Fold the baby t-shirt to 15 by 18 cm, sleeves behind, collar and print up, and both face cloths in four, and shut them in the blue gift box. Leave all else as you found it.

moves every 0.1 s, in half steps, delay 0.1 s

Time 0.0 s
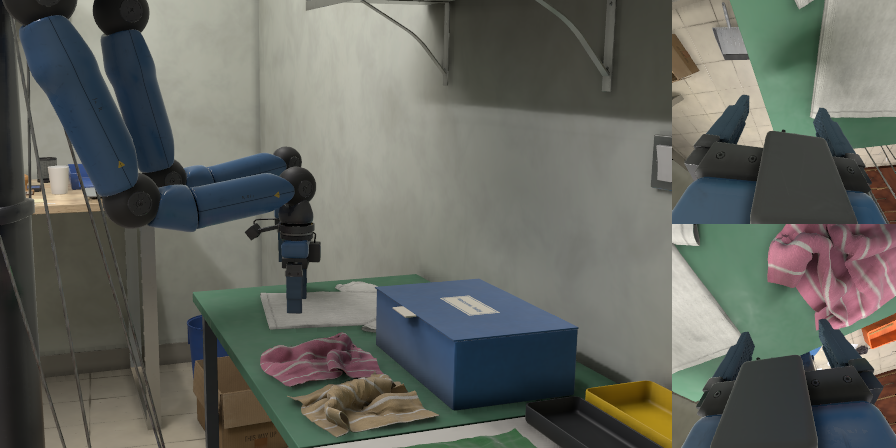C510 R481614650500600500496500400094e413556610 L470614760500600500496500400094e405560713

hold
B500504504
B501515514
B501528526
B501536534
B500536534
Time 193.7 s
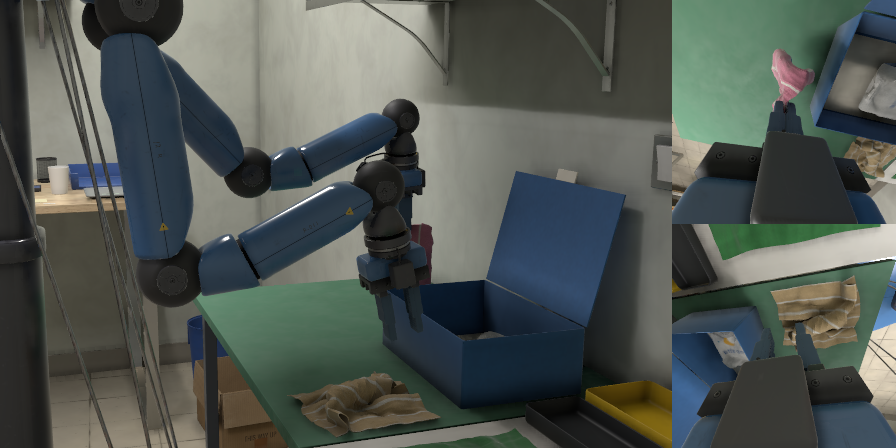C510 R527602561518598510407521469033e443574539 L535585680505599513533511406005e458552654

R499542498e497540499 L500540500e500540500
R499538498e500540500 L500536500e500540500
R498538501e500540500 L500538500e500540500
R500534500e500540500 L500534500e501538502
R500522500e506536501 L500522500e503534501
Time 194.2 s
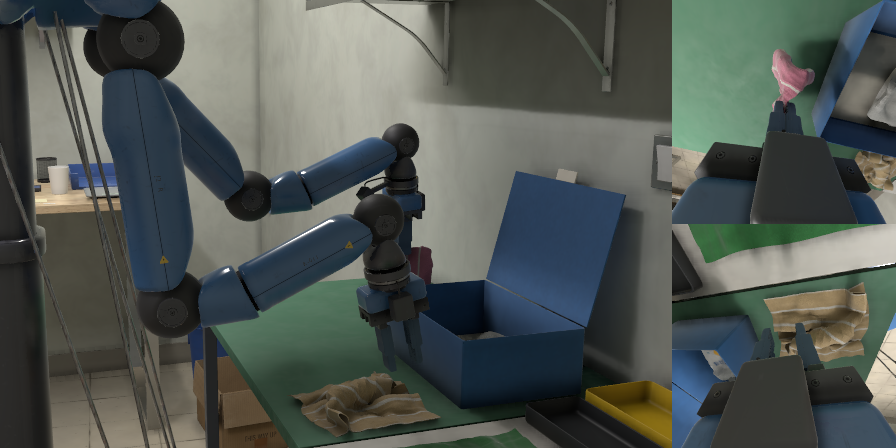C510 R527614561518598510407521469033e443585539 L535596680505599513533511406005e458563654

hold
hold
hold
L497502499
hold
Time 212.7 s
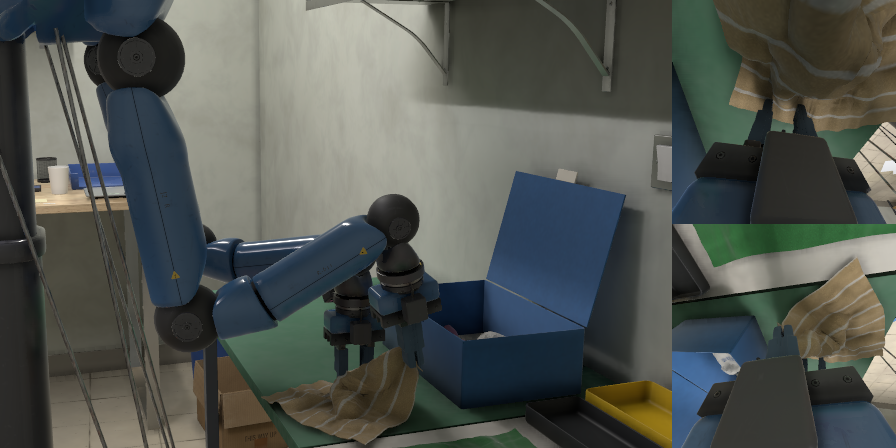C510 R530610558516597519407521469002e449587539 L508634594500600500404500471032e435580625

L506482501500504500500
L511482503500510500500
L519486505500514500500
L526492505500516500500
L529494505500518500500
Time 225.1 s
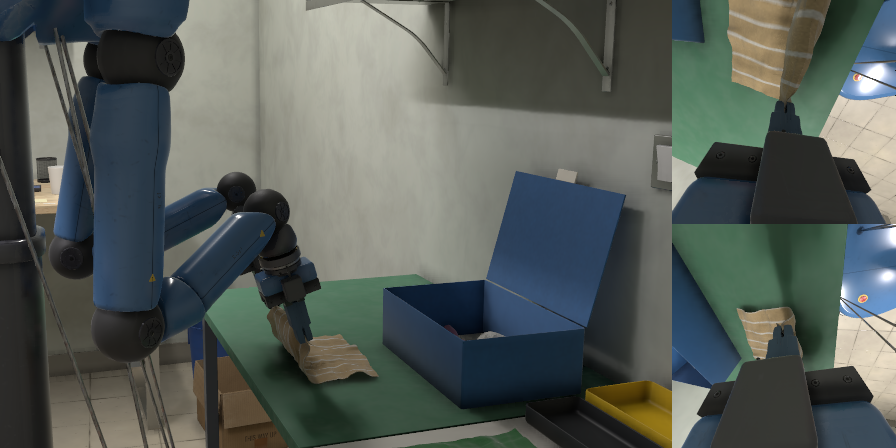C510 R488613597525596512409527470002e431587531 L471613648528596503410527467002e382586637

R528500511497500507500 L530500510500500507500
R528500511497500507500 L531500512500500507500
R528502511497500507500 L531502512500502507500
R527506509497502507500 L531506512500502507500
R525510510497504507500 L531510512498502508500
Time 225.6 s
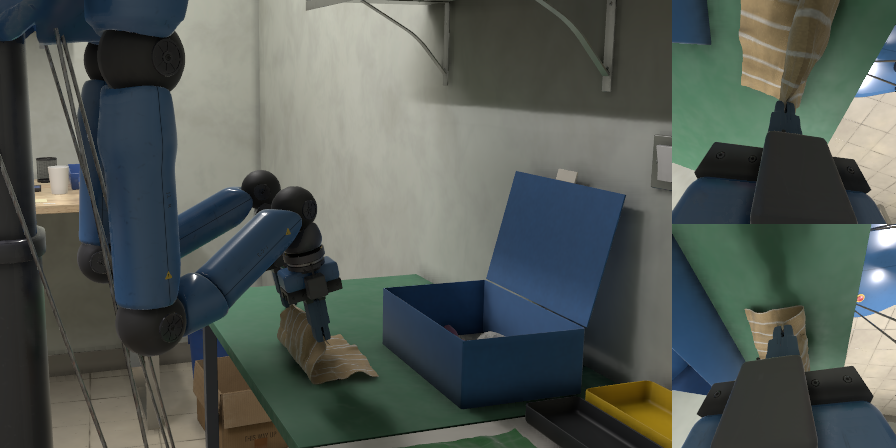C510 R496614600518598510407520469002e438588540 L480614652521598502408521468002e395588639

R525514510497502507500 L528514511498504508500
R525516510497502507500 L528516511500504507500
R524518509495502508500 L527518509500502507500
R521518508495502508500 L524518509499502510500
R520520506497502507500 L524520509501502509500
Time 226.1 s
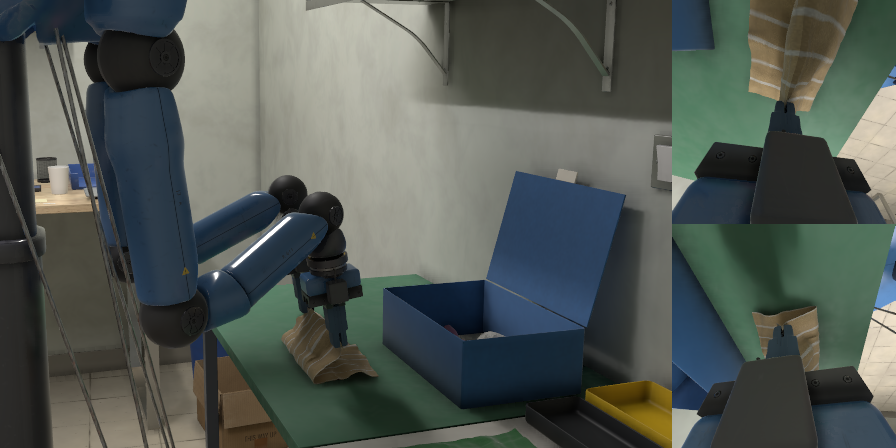C510 R503619603512599505405513471002e444587546 L488619655514599500406513470002e407588641

R518522506497502507500 L523522507501502509500
R518524506495502508500 L520524506501502509500
R516526507495502508500 L519526507501502509500
R515526505497502507500 L518526506500502507500
R512526504499500506500 L514526503499502506500
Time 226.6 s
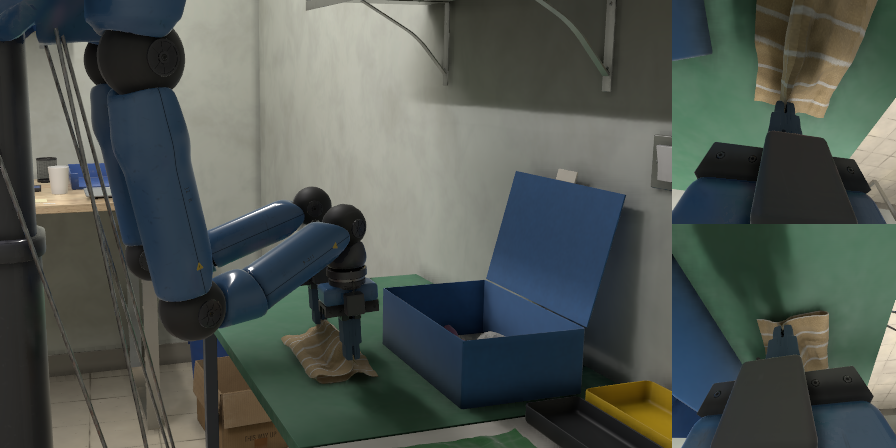C510 R508626605505600502404505472002e449586550 L493626657505600501404505472002e415587642

R509526504499500503500 L511526503500500504500
R506522501499500503500 L507522503
R503518501 L504518502
R503512501 L503512501
R500508500 L500508500
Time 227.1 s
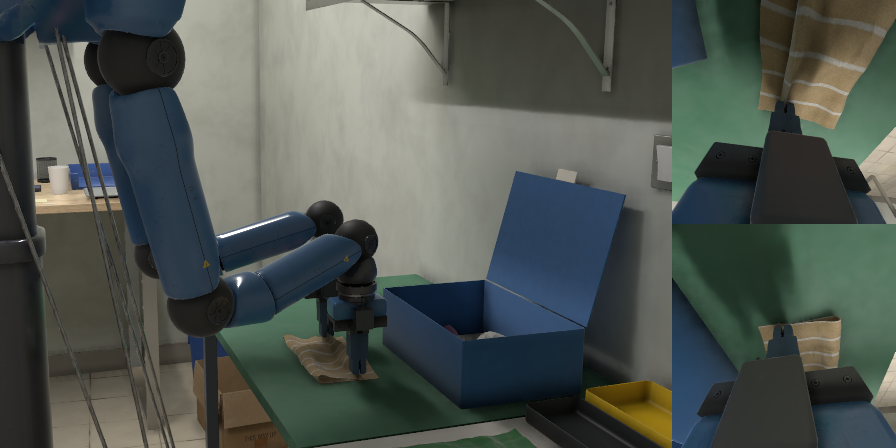C510 R510632605502600501404502472002e451585552 L496632657502600501404502472002e417586643

R500502500
L500500500
hold
hold
R500506500 L500504500498500501500
R500510500500500500510 L500508500498500501510
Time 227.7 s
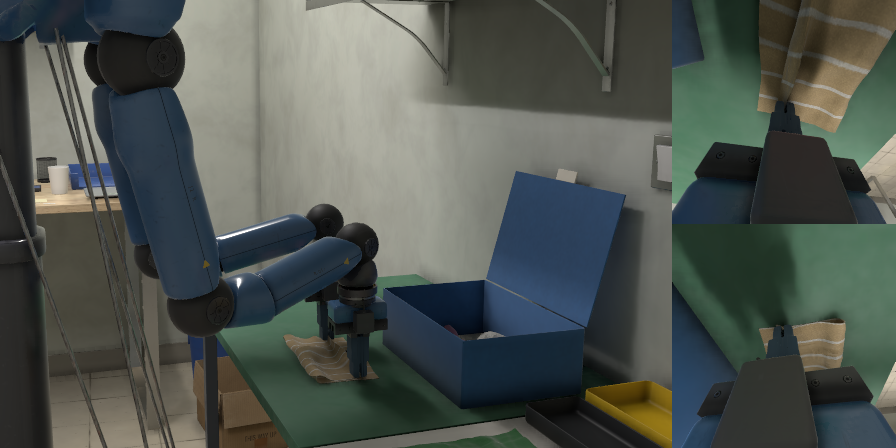C510 R511633605502600501404502472002e451585551 L496633657502600500404502472002e417586643

L500506500
hold
hold
hold
hold
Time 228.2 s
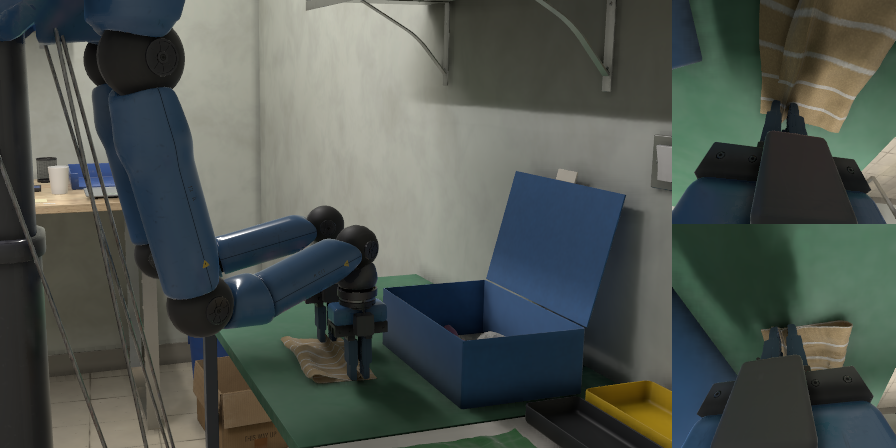C510 R511634605502600501404502472012e451585551 L496634657502600500404502472012e417586643

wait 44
R500502500498500501506 L500502500500500500506
R503502501 L506502501
R508502502500500500512 L508502502500500500512
R511502503 L509502504
R508502502500500500508 L508502502500500500506
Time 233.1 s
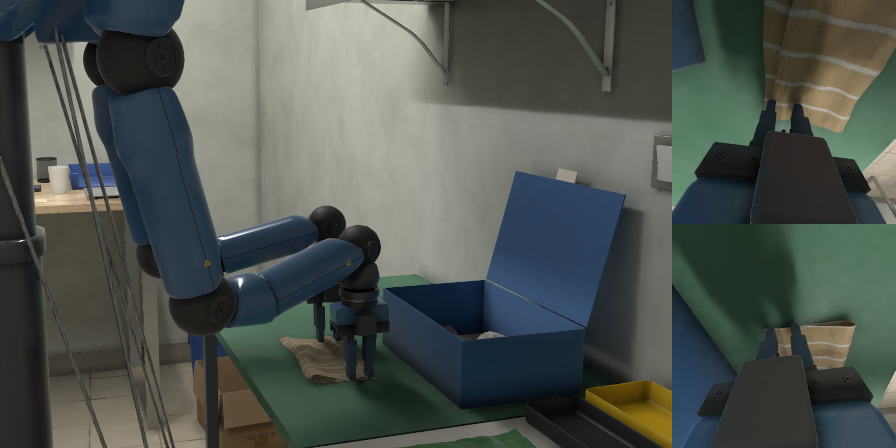C510 R512634606502600501404502472024e452585552 L497634658502600500404502472024e419586643

R508502502 L508502502
R507502503500500500507 L507502503500500500507
R507502503 L507502503
R508502502 L507502503
R509502504 L508502502
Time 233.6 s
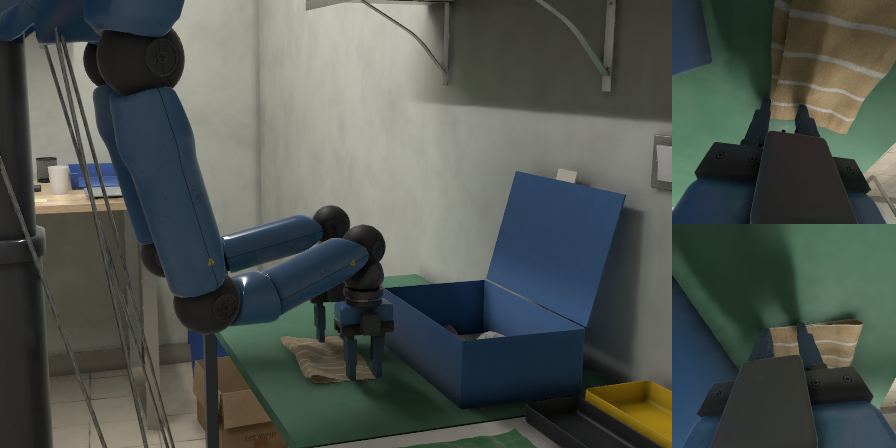C510 R513634606501600500404501472037e453585553 L499634658501600500404501472037e420586643

R509502504 L508502502
L506502501
hold
hold
R502494499 L501496502
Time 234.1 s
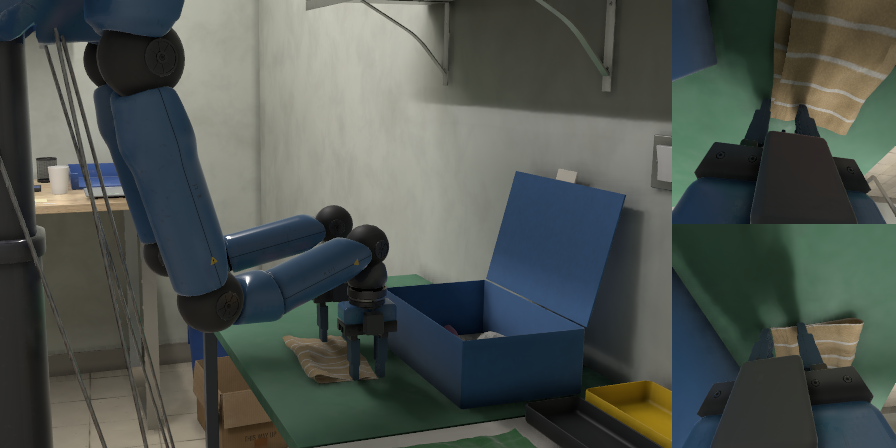C510 R514634606501600500404501472037e454584554 L500634658501600500404501472037e421585643

R502486499 L501490502
R501472502501500497500 L502484499500498500500
R502462499502500496500 L501480497500494500500
R506458487505500492500 L499482498500484500500
R510460470505500490500 L499486494500474500500
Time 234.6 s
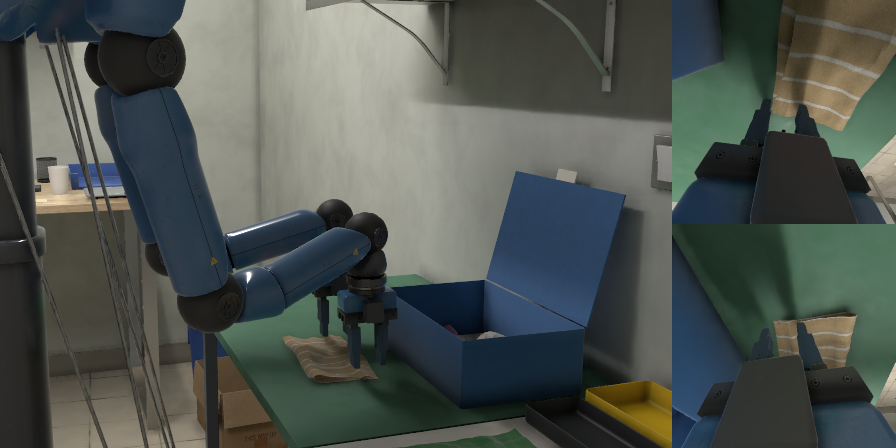C510 R515626605505600502404505472037e454585553 L500630658501600500406501466037e422585644

R515464456507498489500 L499486487500470500500
R519466446507498489500 L498486482500466500500
R520468441505500490500 L496490479500464500500
R521470438504500488500 L494492475498464501503
R521468442506498487500 L495492473498466501500
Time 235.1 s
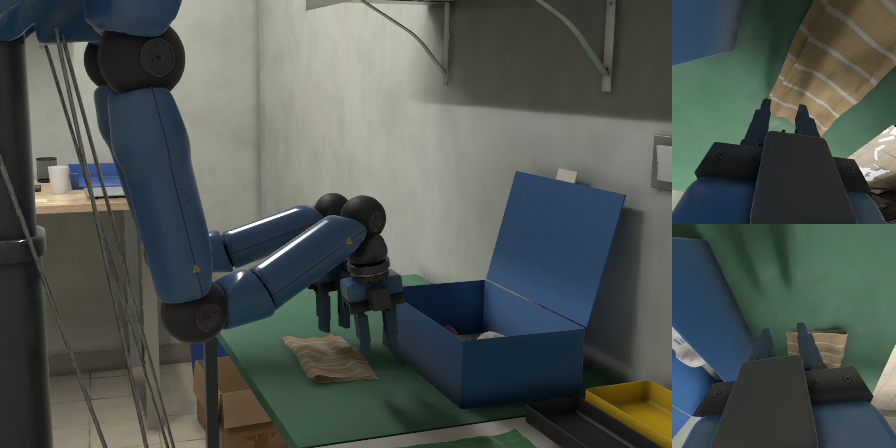C510 R520616591516598509406517472037e448587545 L499626653501600500422501438037e421585642

R520466448505498485500 L497494472499466503500
R522466451505498485500 L497496472499464503500
R522468451505498485500 L498496471500464500500
R522466451504498483500 L497496472500466500500
R523466453504498483500 L496498474500466500500
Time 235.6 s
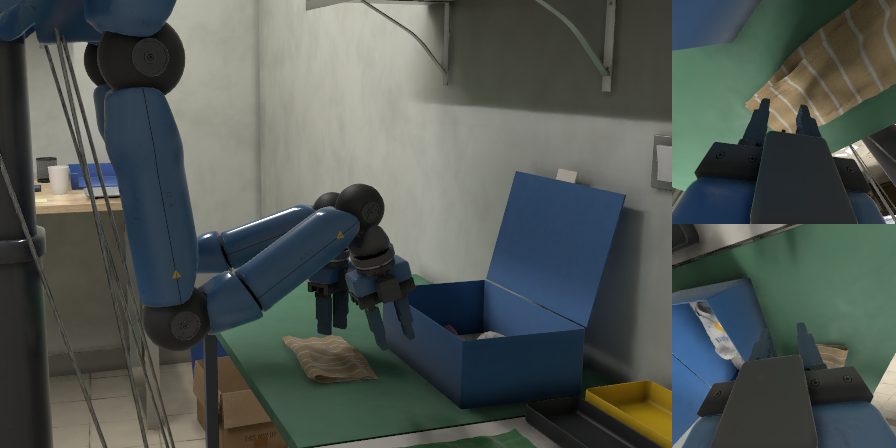C510 R526607576529594514410532471037e443587541 L499625645500600500447500415040e421585641

R521470459503498486500 L498500478498464501500
R518474465503498489500 L499502479498464501500
R515482474501500490500 L501502478500466500500
R509490485501500494500 L499504479500466500500
R503496493501500497500 L499504479500466500500
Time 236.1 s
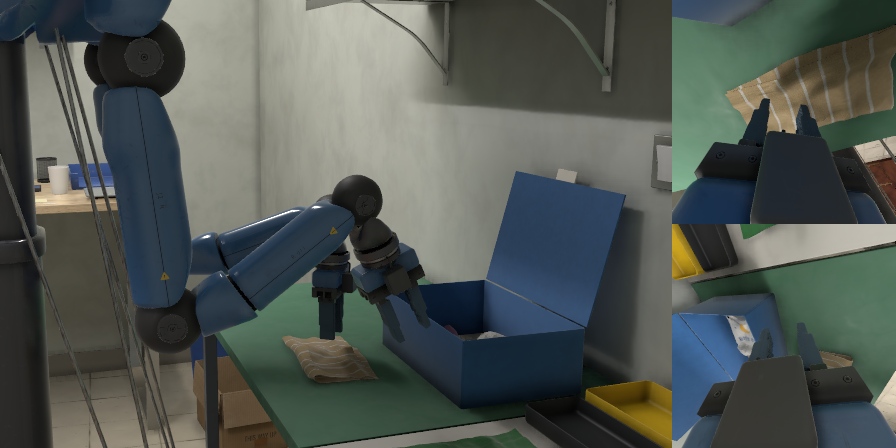C510 R531601568538591517414542471037e442587539 L498626639500600500478500402040e421586639

L499506479500464500500
L499508479499464498500
L499510479499466498500
L500510481500468500500
L499510484500470500500
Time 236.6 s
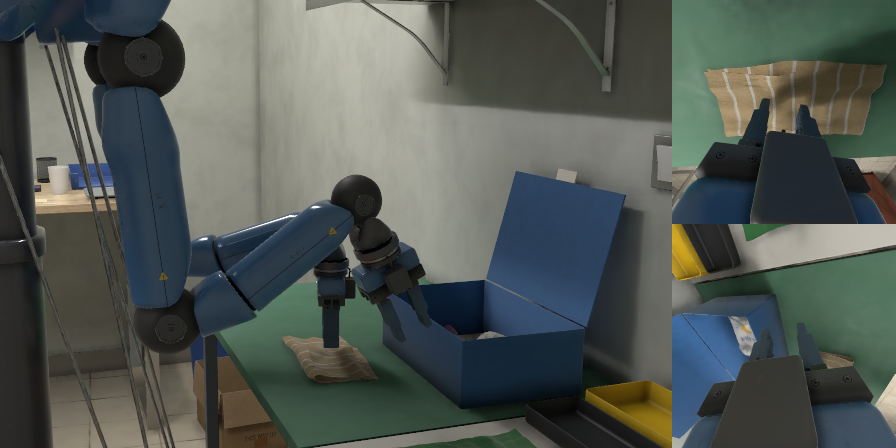C510 R531601568539590517414542471037e441588539 L498628634500600500512500401040e420586638

L499508487500476500500
L498506489500482500500
L500504493500488500500
L500502496498492501500
hold
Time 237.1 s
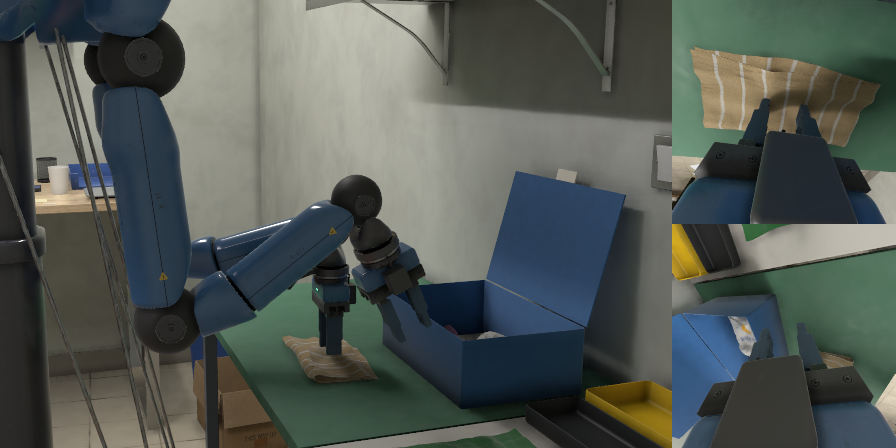C510 R531601568539590517414542471037e441588539 L498630631500600500528500404040e420586638

L500500500
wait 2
L500504500
L500508500
L500512500
L500514500
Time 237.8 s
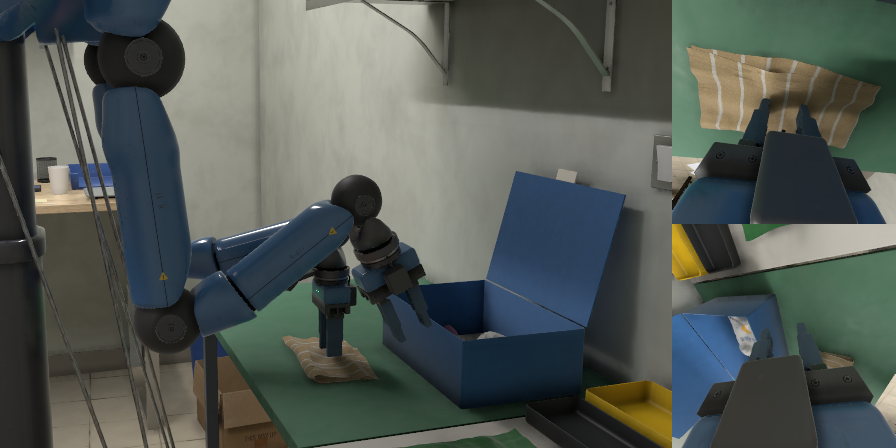C510 R531601568539590517414542471037e441588539 L498631631500600499528499404040e420586638

L500514500
L499510498
hold
L500502500
L500502500500500500496
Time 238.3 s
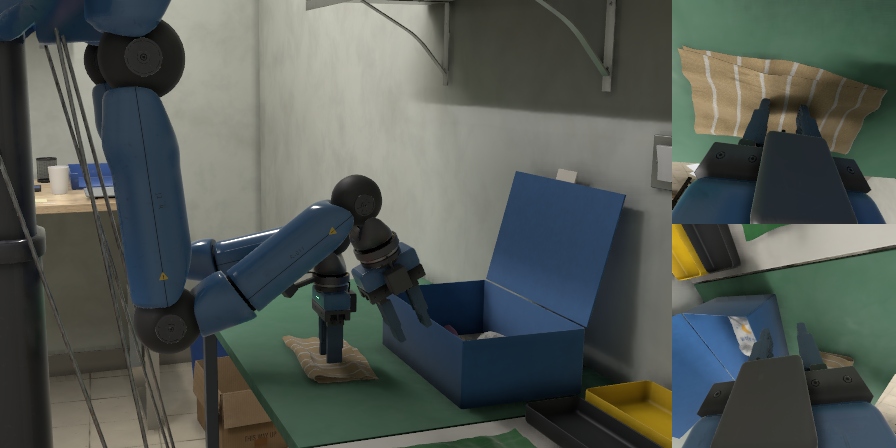C510 R531601568539590517414542471037e441587539 L498634631500600500528500404040e419586638

hold
hold
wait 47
L498502501500500500496
hold
hold
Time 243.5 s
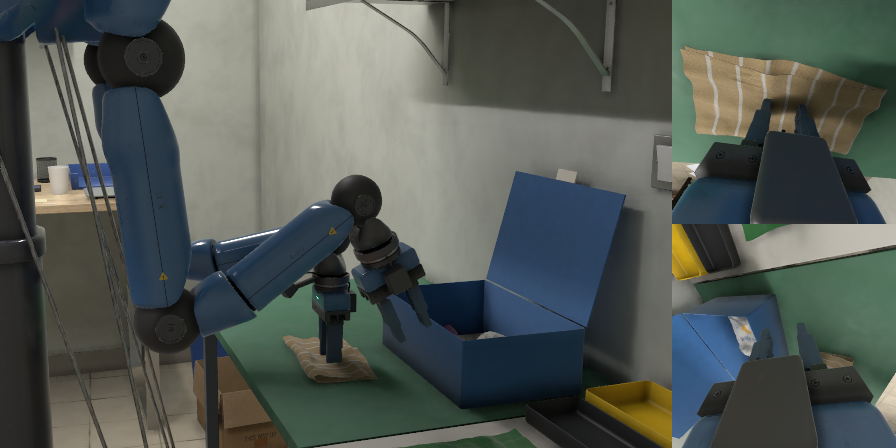C510 R531601568539590517414542471037e441588539 L498634631500600500528500404032e419586638

hold
L500502500
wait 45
L500502500500500500496
hold
hold
hold
hold
L500502500500500500497
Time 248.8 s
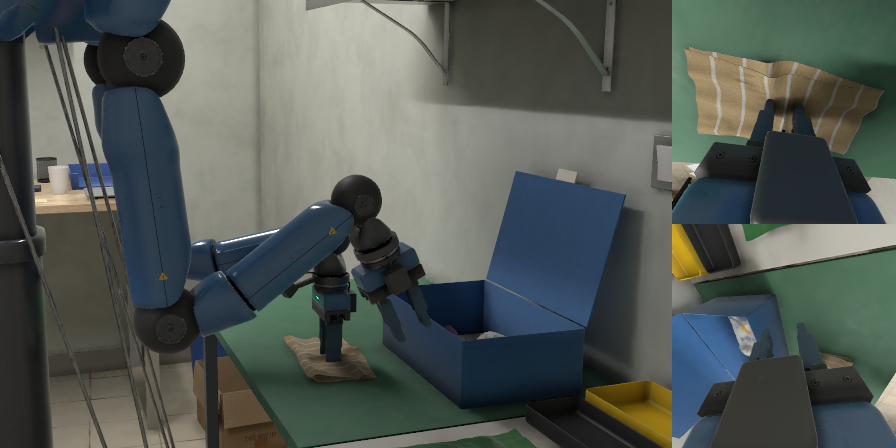C510 R531601568539590517414542471037e441588539 L498634631500600500528500404029e419586638

hold
hold
L500502500500500500497
hold
L500502500500500500497
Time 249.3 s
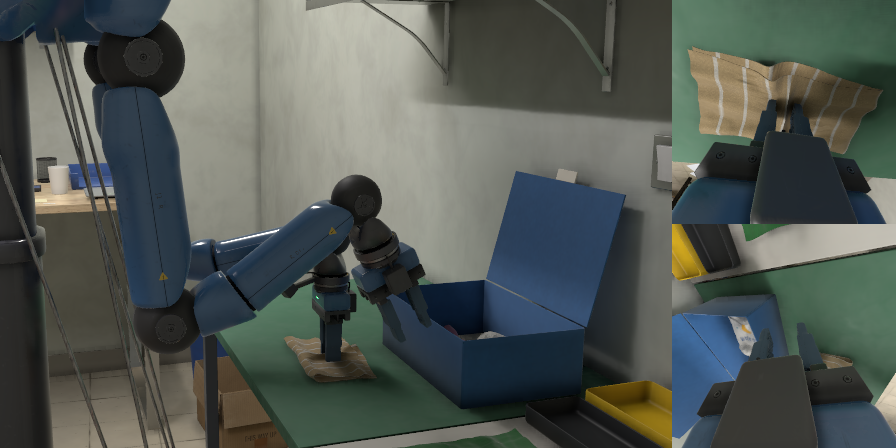C510 R531601568539590517414542471037e441588539 L498634631500600500528500404023e419586638

hold
L500502500500500500496
hold
L500502500500500500496
hold
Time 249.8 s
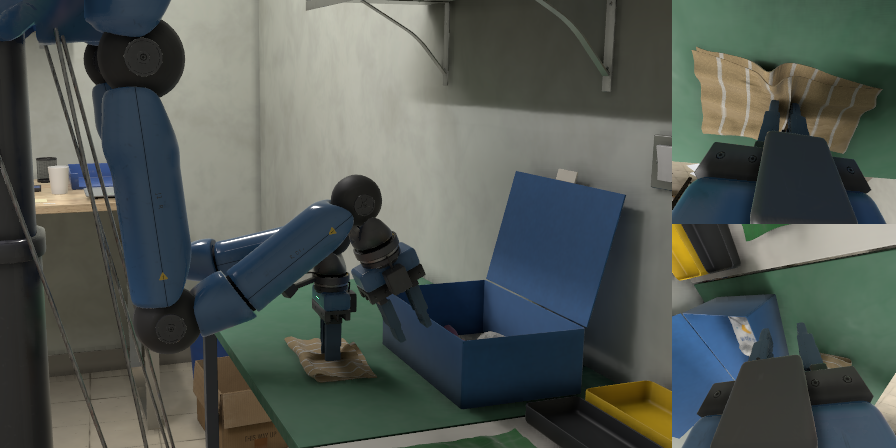C510 R531601568539590517414542471037e441588539 L498634631500600500528500404013e419586638

L500502500500500500497
hold
L498502501500500500497
hold
L500502500500500500504
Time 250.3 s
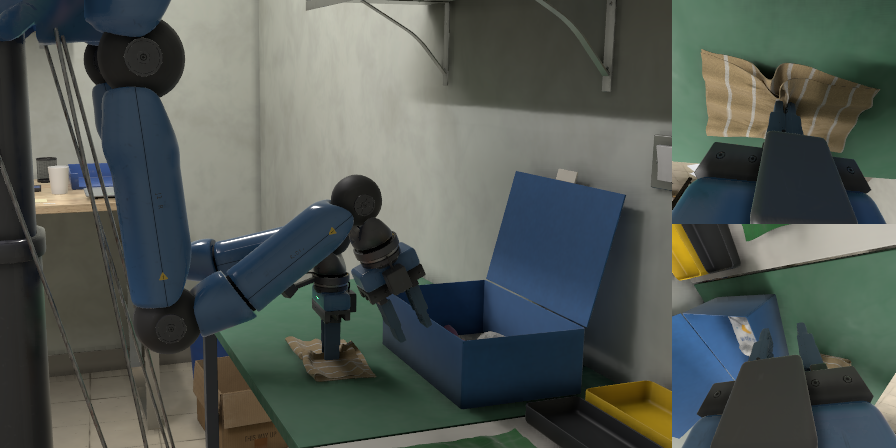C510 R531601568539590517414542471037e441588539 L498634631500600500528500404005e419586638

hold
hold
L500500500
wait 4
L500500500500500500497
hold
L500502500
L500502500500500500506
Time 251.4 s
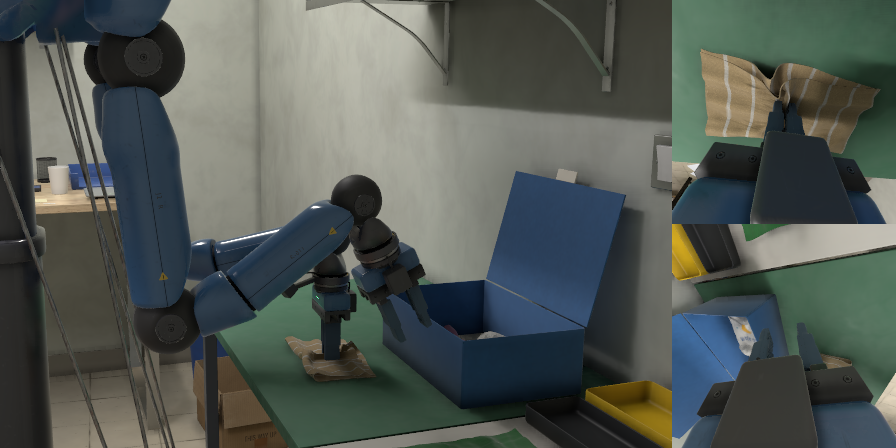C510 R531601568539590517414542471037e441588539 L498634631500600500528500404005e419586638

L500502500500500500490
hold
hold
hold
hold
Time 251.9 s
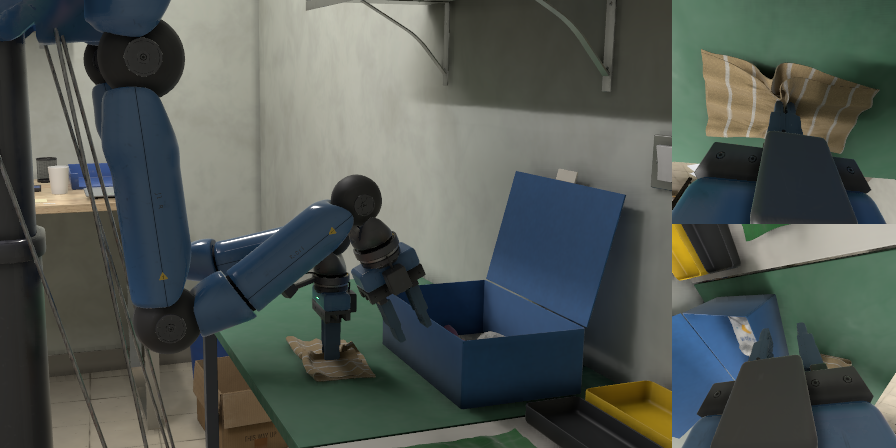C510 R531601568539590517414542471037e441588539 L498634631500600500528500404003e419586638

hold
L500492500
L500484500501500497500
L500474500
L498470501
L501468502501500497500
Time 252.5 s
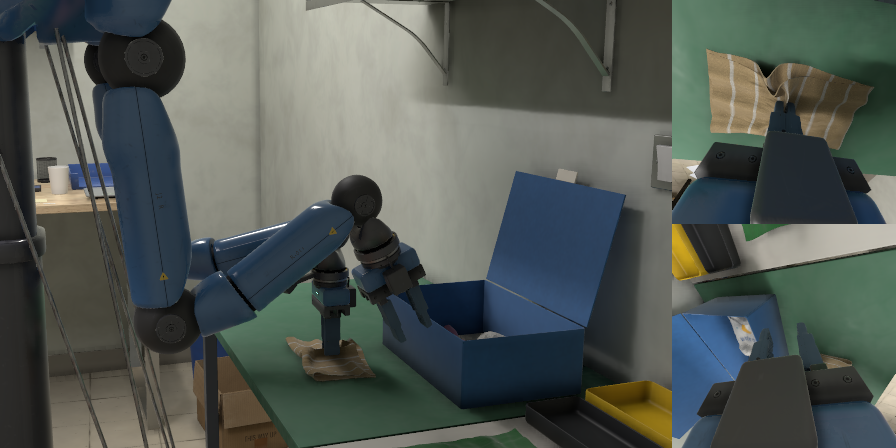C510 R531601568539591517414542471037e441588539 L498630631501600500528500404003e419586638

L501468502
L500472500501500497500
L500478500
L500488500
hold
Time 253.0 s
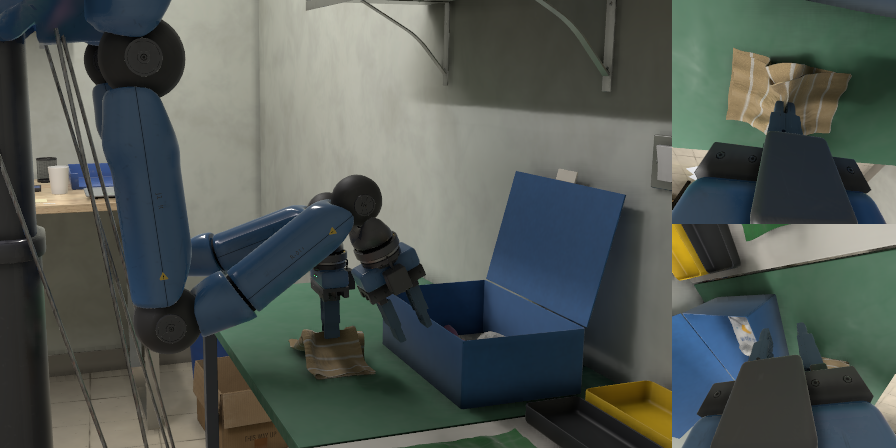C510 R531601568539590517414542471037e441588539 L498622631503600501528500404003e420586638

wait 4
L501500497
hold
hold
hold
L500494500502500499500
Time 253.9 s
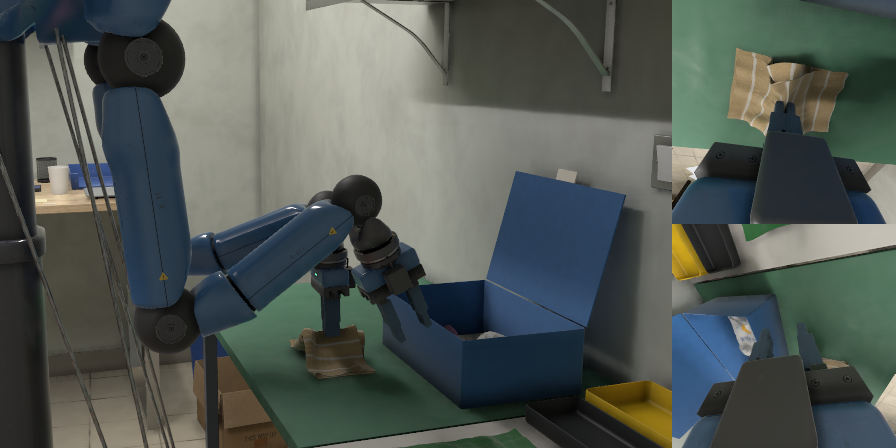C510 R531601568539590517414542471037e441588539 L498622631503600501528500404003e420586638

L501486502502500496500
L503476501503500493500
L503466501504500491500
L504456502504498488500
L505448504505498485500
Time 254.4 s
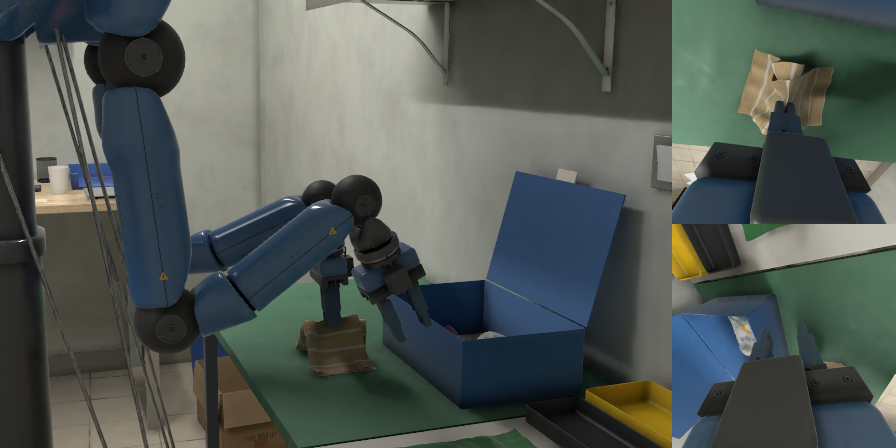C510 R531601568539590517414542471037e441588539 L499615631511599504528500404003e419586637

L508448505506498480500
L507452507508498479500
L506462510507498484500
L506472517504500488500
L505482535
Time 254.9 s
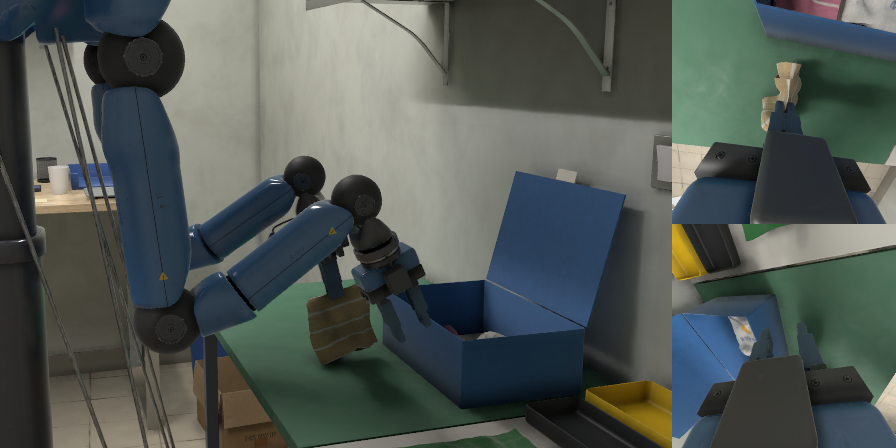C510 R531601568539590517414542471037e441588539 L501603634527596509529501404003e417586637

L504488552501498497500
L505490565501496497500
L506490574
L506492578499498498500
L504492575499496498500
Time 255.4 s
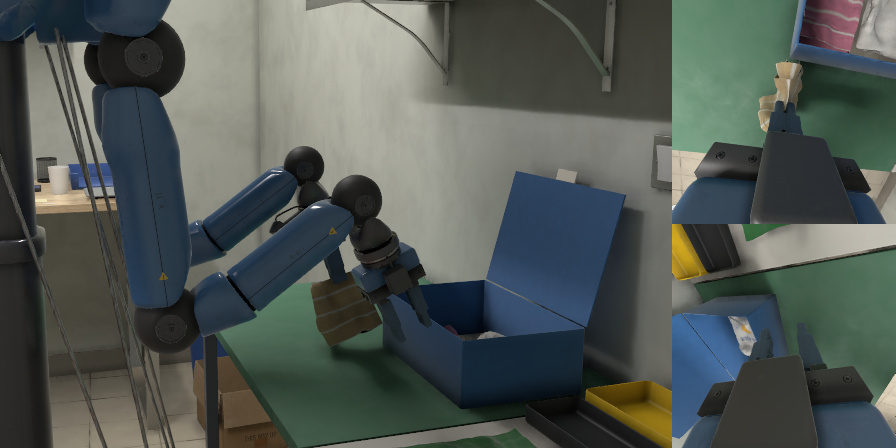C510 R531601568539590517414542471037e441588539 L502600652529595509531500405003e418586641

L506494567503496501500
L511494556
L523494549502498503500
L536496546502498508500
L548496543502500508500
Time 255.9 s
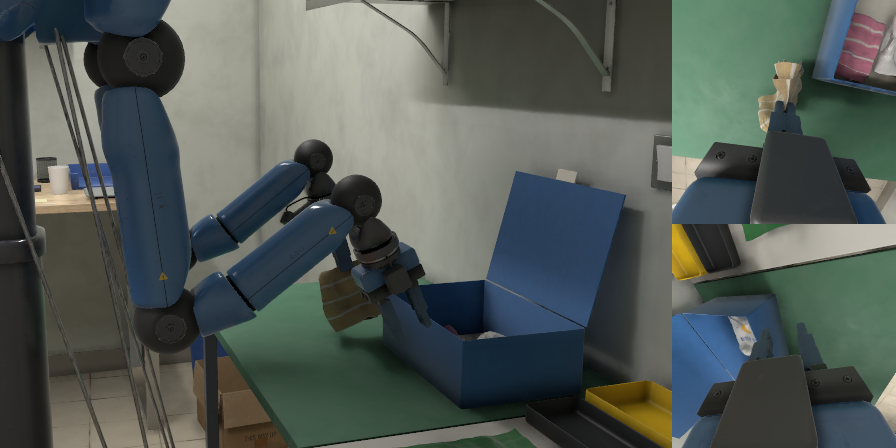C510 R531601568539590517414542471037e441588539 L508599668525596511533502406003e426584646

L556496538502500508500
L558496533502498508500
L557496528502498508500
L556496522502498511500
L554496519503498512500
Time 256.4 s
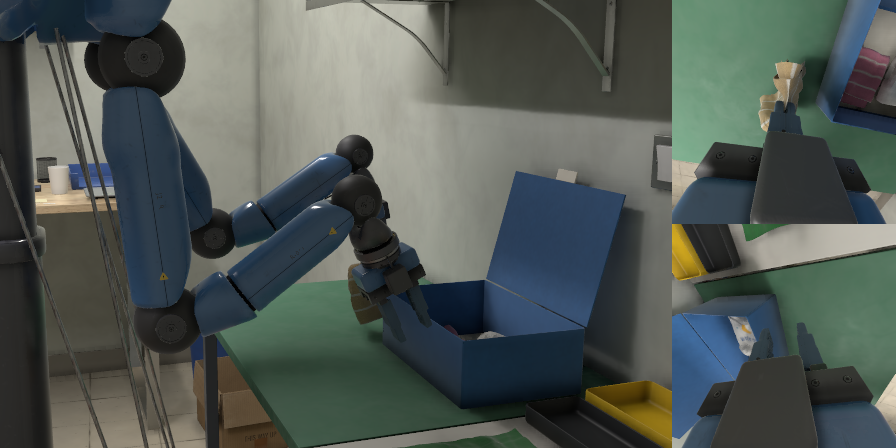C510 R531601568539590517414542471037e441588539 L523598677516598512534506406003e444576651

L549496514503500512500
L544496510503500512500
L537498507502498511500
L531498504500500507500
L520498502500500504500
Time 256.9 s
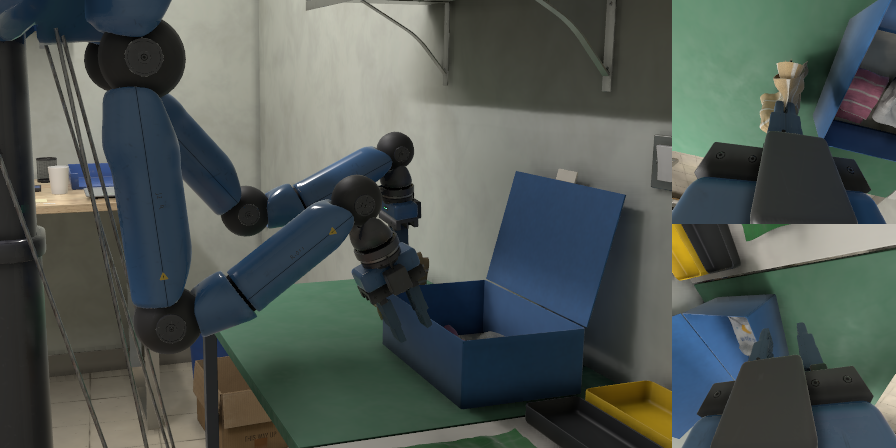C510 R531601568539591517414542471037e441588539 L535598680505599514533511406003e458566654

L512498500
hold
hold
hold
hold
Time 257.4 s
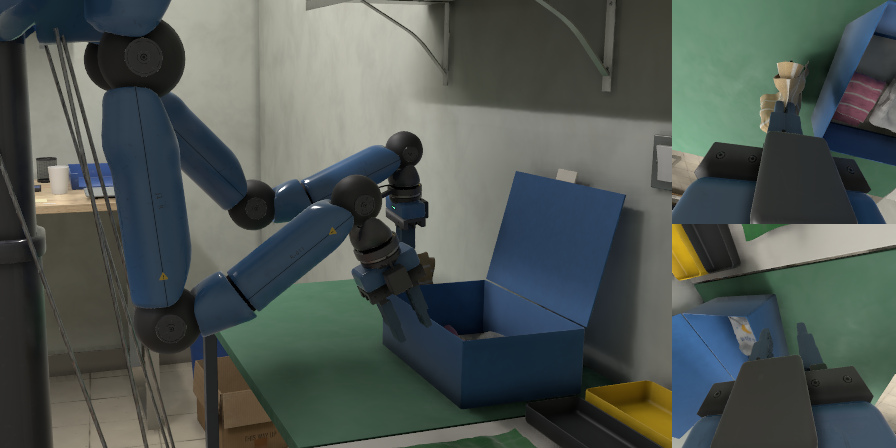C510 R531601568539590517414542471037e441588539 L537598680505599514533512406003e460565654

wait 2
L501498497501500502500
L503498493
L504498488503500501500
L506496482506500501500
L508496474507500503500
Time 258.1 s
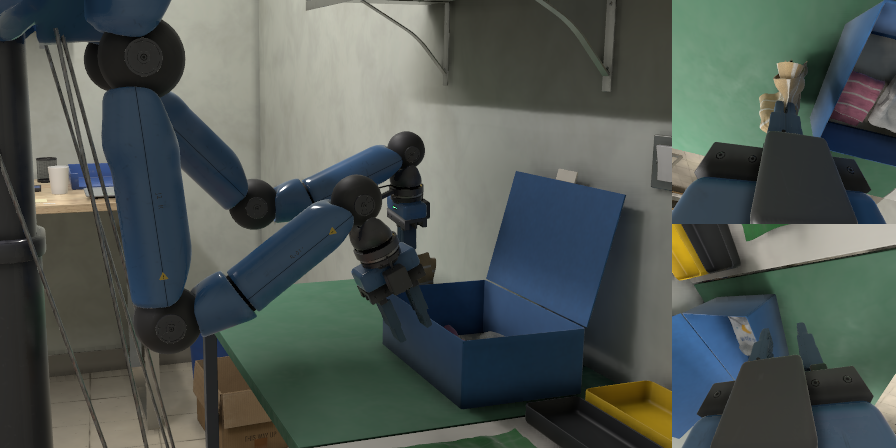C510 R531601568539591517414542471037e441588539 L537597678504599516533514407003e461564652

L509496469508498505500
L511494465509498504500
L513494464509500504500
L512496462510500505500
L512498462510498505500
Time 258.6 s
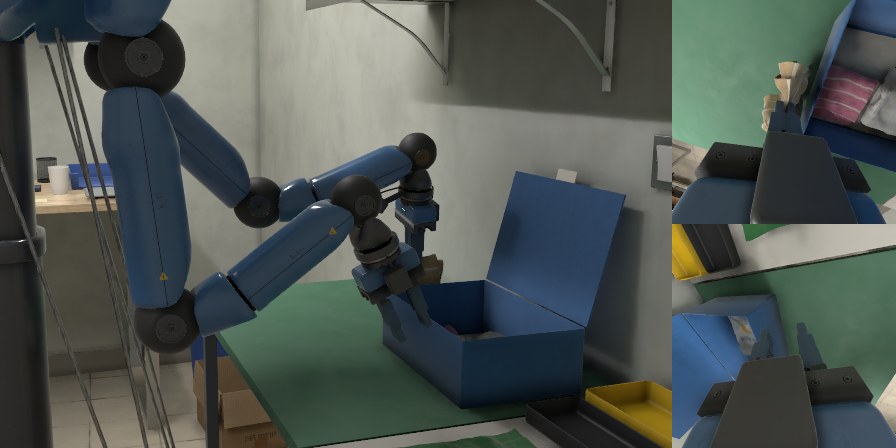C510 R531601568539590517414542471037e441588539 L540596669500597524533522408003e465561646

L513498464511498503500
L511500465511500503500
L511504465510500505500
L512510467509500506500
L511520468508500505500
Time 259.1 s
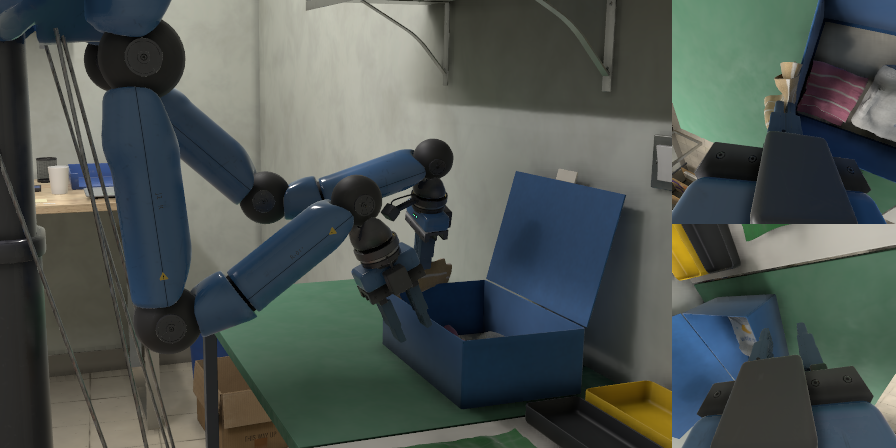C510 R531601568539590517414542471037e441588539 L544597659495594533533533411003e469557639

L510528470509500504500
L508532471508498502500
L508534471506500501500
L508534474501500502500
L508536474497500499500
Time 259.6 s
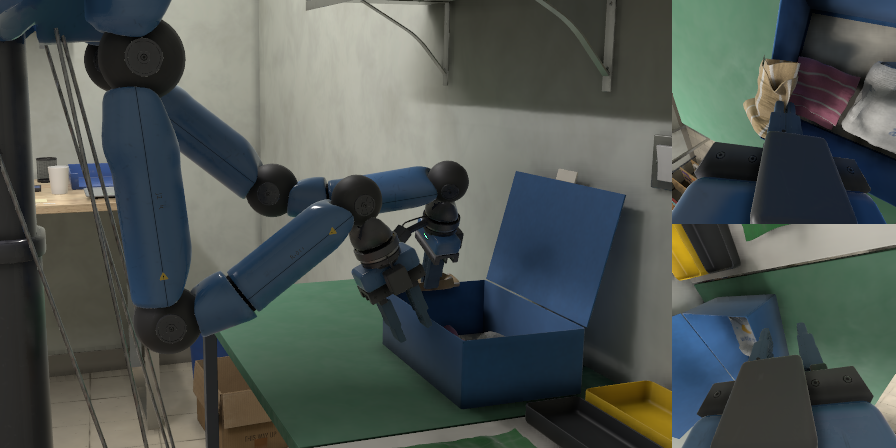C510 R531601568539590517414542471037e441588539 L547605651492591540532540414003e472553633

L507538477
L507536477494500499500
L508534471492500498500
L510532466491500496500
L511528465488502496500
